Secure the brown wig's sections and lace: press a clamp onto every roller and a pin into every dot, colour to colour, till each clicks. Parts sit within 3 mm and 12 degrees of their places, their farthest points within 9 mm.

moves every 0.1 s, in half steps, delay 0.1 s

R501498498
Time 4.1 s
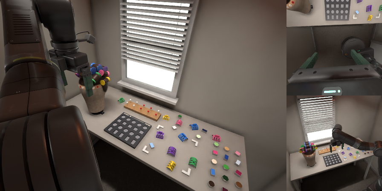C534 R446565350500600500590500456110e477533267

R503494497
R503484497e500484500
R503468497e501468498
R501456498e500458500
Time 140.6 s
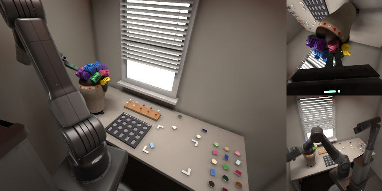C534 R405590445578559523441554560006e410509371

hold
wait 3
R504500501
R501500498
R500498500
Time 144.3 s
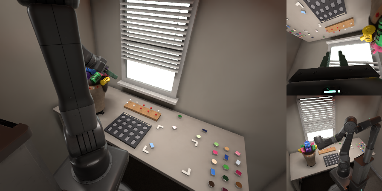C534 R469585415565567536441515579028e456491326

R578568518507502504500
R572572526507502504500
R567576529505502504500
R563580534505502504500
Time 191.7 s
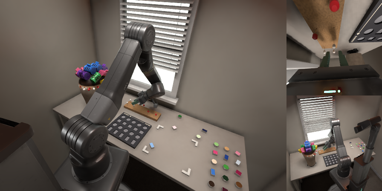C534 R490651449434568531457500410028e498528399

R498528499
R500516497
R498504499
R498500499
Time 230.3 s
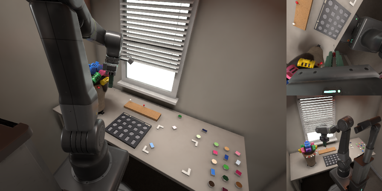C534 R459594407490599488509488401010e454491334

R415478484504468483500
R411482488507468482500
R408486491508468484500
R403492497510470482500
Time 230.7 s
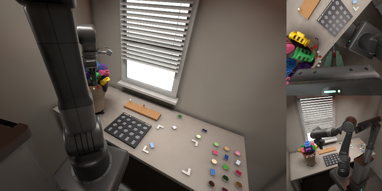C534 R440589404507599491531489405010e455491327

R397498505510474482500
R396508515511480481500
R400516526514486480500
R406526538517492480500
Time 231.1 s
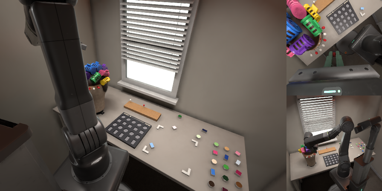C534 R419588404523597502547491412010e451491334

R412534549519498480500
R426546561521504481500
R442552569521508481500
R466552568517510486500
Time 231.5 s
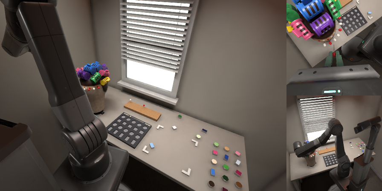C534 R400595415538591515548495412010e431495347

R484548560513510490500
R501538543508508494500
R507526526504506495500
R508512512
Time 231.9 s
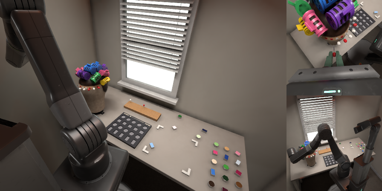C534 R395605427547586521542499409010e417502359

hold
hold
hold
hold
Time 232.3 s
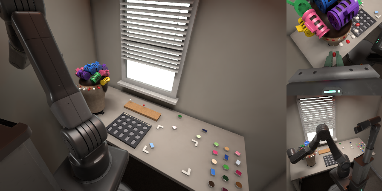C534 R395606429548585521540499408010e416503360

hold
R504500498
R506500499
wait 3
R510500503502500501500
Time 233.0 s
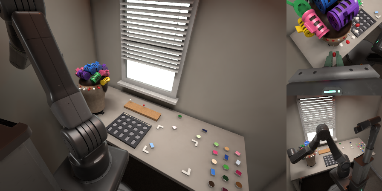C534 R396607429548585521540499408010e416503360

R519500508
R524502509
R522502508
R522504508
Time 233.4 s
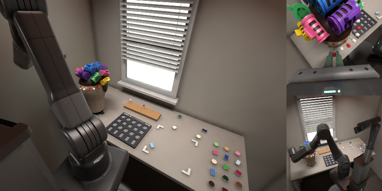C534 R399607430548585521540500408010e417502361

R522504508
R522504508
R522502508
hold
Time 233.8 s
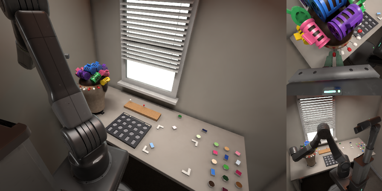C534 R402608432547586521541500409010e419502362

hold
R513502503501500498500
hold
hold
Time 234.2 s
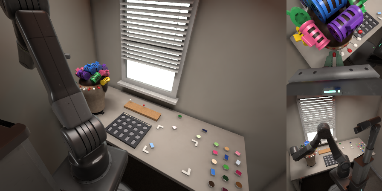C534 R403608432546586521541501409010e420501361

R507500501
R501498498500500500510
R500498497500500500504
hold
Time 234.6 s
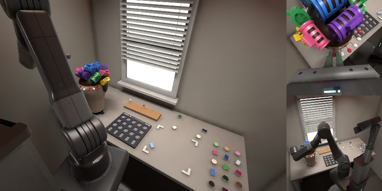C534 R403608432545587521541501409010e420501361

hold
hold
hold
R498498499
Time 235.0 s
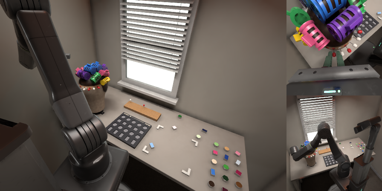C534 R403608432546586521541501409014e420501361

R487488494
R476474488502500501514
R477450484502502504500
R487428481502506507500
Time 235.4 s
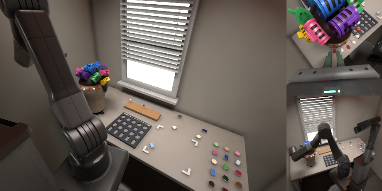C534 R399604430546586522541502409014e419501360

R501408483502510510500
R514400483503510513500
R527400486504512517500
R540404486505516519500
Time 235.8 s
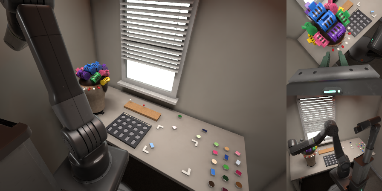C534 R400584427540589521534507406028e429496351

R556412486505518519500
R567422488506520521500
R581440490506520524500
R592458493507520526500
